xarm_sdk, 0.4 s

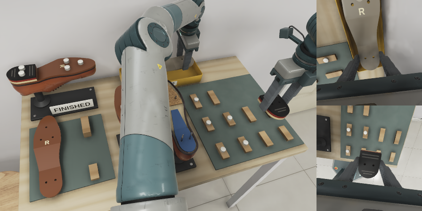R 467 -179 211, 0 0 -100, 18 -98 0, 63. L 811 15 92, 16 -7 -99, 98 16 14, 63. Base. Camera 77 268 736, 61 -14 -78, -14 -99 7
right.set_servo_cartesian([467.4, -178.8, 210.9, -179.9, -0.2, 10.1])
right.set_gripper_position(416)
left.set_servo_cartesian([811.0, 15.1, 92.3, 171.8, 5.5, 98.3])
left.set_gripper_position(416)
base.move(0.0, 0.0, 0.0)

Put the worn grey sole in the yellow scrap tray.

right.set_servo_cartesian([467.8, -178.7, 211.1, -179.9, -0.1, 10.1])
right.set_gripper_position(348)
left.set_servo_cartesian([812.8, 13.7, 37.8, 171.7, 5.5, 98.7])
left.set_gripper_position(349)
base.move(0.1, 0.0, 0.0)
